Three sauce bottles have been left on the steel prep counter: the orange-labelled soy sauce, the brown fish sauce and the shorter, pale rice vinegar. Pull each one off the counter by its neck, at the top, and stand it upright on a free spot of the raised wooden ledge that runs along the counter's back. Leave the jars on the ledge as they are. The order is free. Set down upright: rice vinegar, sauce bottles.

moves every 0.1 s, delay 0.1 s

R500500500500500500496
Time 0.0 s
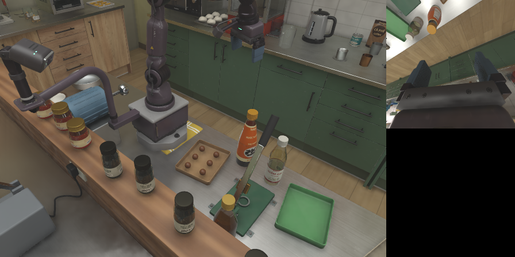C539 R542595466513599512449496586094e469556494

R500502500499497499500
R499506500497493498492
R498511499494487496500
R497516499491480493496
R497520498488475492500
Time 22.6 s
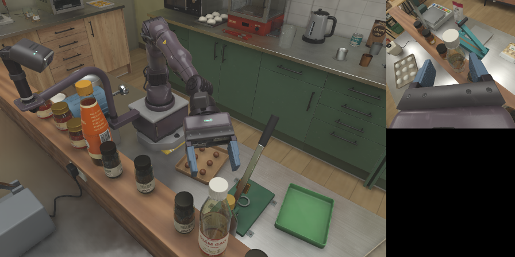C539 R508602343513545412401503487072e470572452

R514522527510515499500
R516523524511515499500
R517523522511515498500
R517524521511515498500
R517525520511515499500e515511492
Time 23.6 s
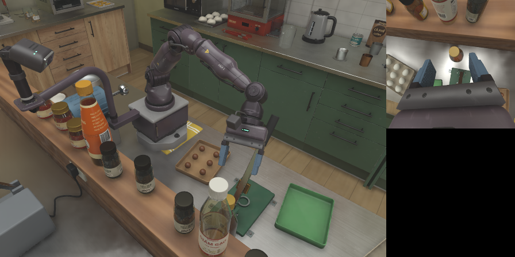C539 R525628365474576440410504543072e489577452

R502525499507510499500
R498519494504506499500
R496513493502503500500
R497507495
R498503497
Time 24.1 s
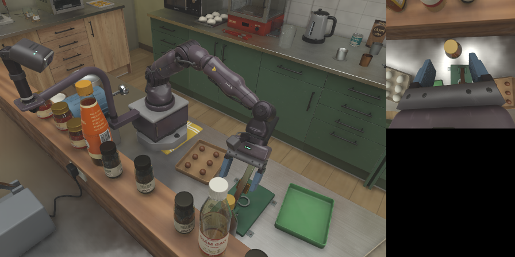C539 R525638364467581451417500555072e494586446

hold
R500500500
hold
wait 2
R497505496
R494511492
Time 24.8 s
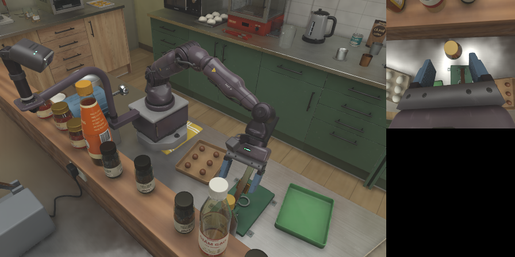C539 R525639363468581451416500555072e494587445

R490519486
R489523482
R488522483
R490518486500500500478
R494513489
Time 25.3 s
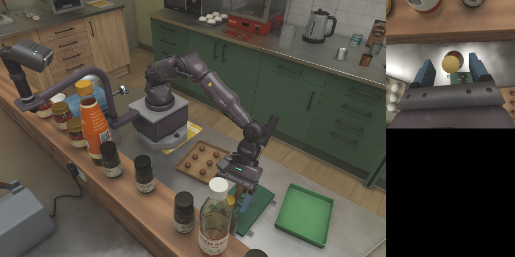C539 R519649356467581451416500555072e493593440

R496509493
R498504497
R499501499
hold
R500500500500500500460
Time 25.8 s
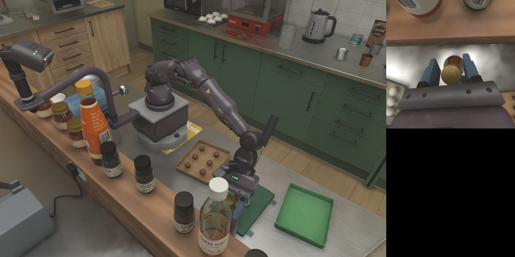C539 R517652353468581451416500555050e493596438

R500500500500500500460
R501500500500500500465
R501500500
R501499500
R500494500500500499500
R500487500
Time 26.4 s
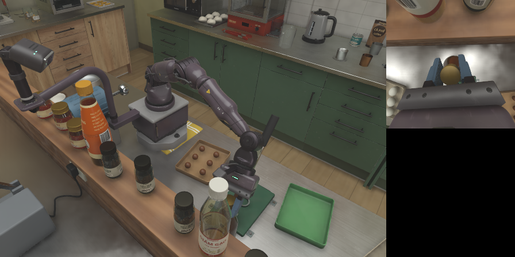C539 R517652353467581451416499555033e493596438

R500475500
R499467500
R499461502
R499461502
R499470502
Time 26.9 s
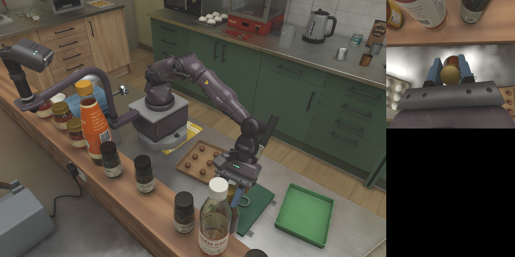C539 R517640353468581452416500555033e492593440

R499480501
R499489501
hold
hold
hold
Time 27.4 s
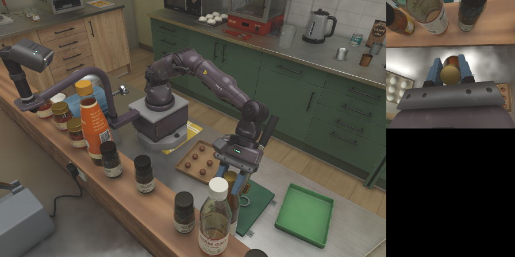C539 R517631354468581451416500555033e491590441

R499491501500499500500
R498483503500498500500
R496473505500495500500e489485506
R494466508500491500500
R490456511500488500500
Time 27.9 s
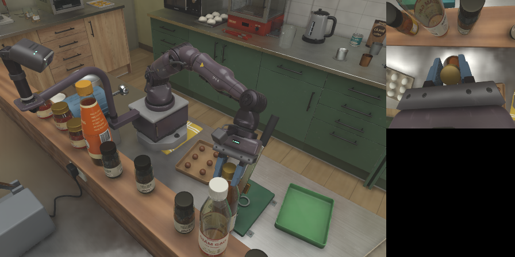C539 R515623355470581449413500550033e489587442

R486451514499486500500
R482448514499486499500
R479449511500485499500
R473451507500485500500
R468456501499485501500
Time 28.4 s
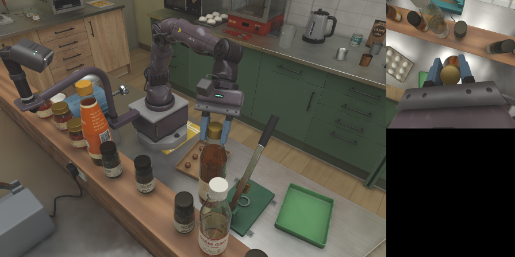C539 R506598362486582444403500525033e477572453

R463464493499486500500
R460473486499486500500
R459484479499486500500
R463494475499487500500
R471505478499491500500
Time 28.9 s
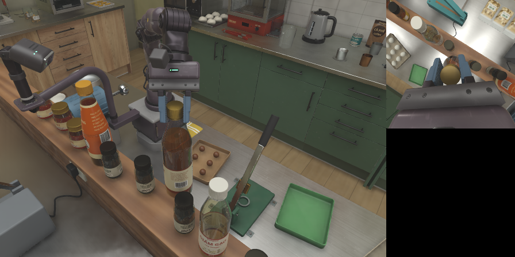C539 R485584356501581442400501499033e466571453

R480513483500494501500
R489518490
R494517495500498500500
R498512500
R500506501e494500501
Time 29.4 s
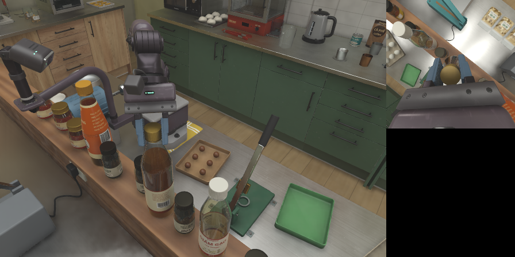C539 R477592349506581441400500490033e460574448

R501501501e497501499
hold
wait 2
R500498500500500500500
hold
hold
